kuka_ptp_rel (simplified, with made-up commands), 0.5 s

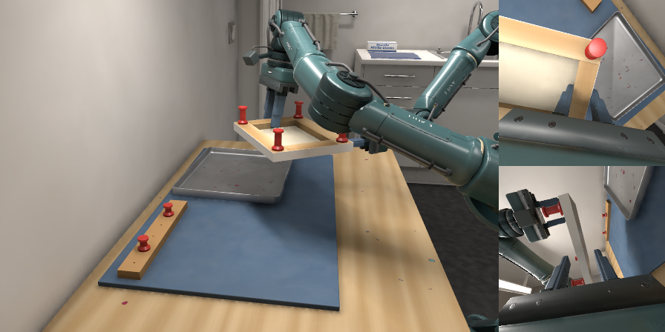R joints 131 -1 -129 110 -36 -44 -101, 421 208 177, 35 94 0, -1 0 -100, 46. L joints 117 35 -94 66 96 -111 98, 548 292 192, 6 15 -99, 94 -35 0, 31. Torso joints 253. Base. Camera -144 966 457, 70 -61 -36, -66 -75 0

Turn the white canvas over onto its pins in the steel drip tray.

R: PTP_REL {A1 -0.23, A2 -0.24, A3 0.27, A4 -0.74, A5 -0.33, A6 0.50, A7 0.32}
L: PTP_REL {A1 0.65, A2 -0.37, A3 -1.31, A4 -0.16, A5 0.94, A6 0.63, A7 0.09}
L: GRIP(0.0)
